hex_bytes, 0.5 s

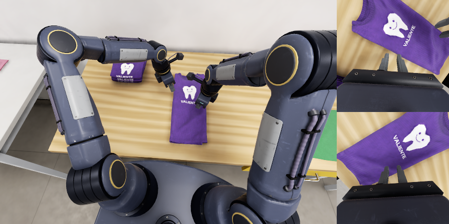R 144 637 411, -10 99 12, 45 -6 89, 22. L 15 636 508, 29 96 0, 32 -9 -94, 22. Base. Head 12 60. Camera 1547, 0 87 50, 100 0 0

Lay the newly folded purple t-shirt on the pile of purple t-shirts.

78B9C587D9368B74ACCC180399189D7F376FB82CC0800800800800800
